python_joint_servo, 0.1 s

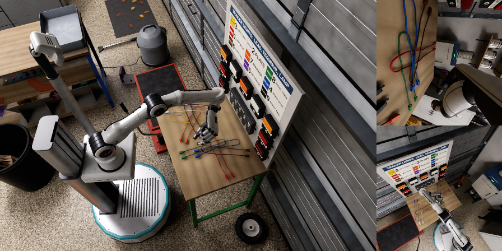R joints -25 62 56 -103 150 8, 574 94 119, -78 -36 -51, 43 -90 -1, 9, tips 22 45 177, 22 88 178, 9 62 106, -14 57 94, -31 56 85. Torso joints 578. Base. Camera 557 -707 1564, -2 53 -85, 100 -5 -5
arm.servo_j([-0.438, 1.090, 0.976, -1.800, 2.624, 0.132])
arm.gripper.move(0.009)
arm.move_thumb(0.022, 0.045, 0.177)
arm.move_index(0.022, 0.088, 0.178)
arm.move_middle(0.009, 0.062, 0.106)
arm.move_ring(-0.014, 0.057, 0.094)
arm.move_little(-0.031, 0.056, 0.085)
torso.move(0.578)
base.move(0.000, 0.000, 0.000)

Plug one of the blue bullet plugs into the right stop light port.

arm.servo_j([-0.424, 1.156, 0.917, -1.816, 2.627, 0.123])
arm.move_index(0.021, 0.088, 0.178)
arm.move_little(-0.030, 0.056, 0.085)
